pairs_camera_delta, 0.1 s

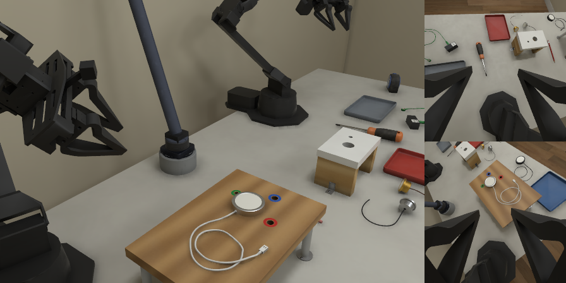R -125 -5 480, 57 51 65, 27 63 -73, 45. L 380 -343 1137, 29 95 -11, -80 17 -57, 66. Camera 540, 0 -88 -47

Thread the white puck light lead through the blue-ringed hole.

R: position x=+6 y=+0 z=+0 rotation rx=-6.2 ry=-6.2 rz=-4.2 grip=-1
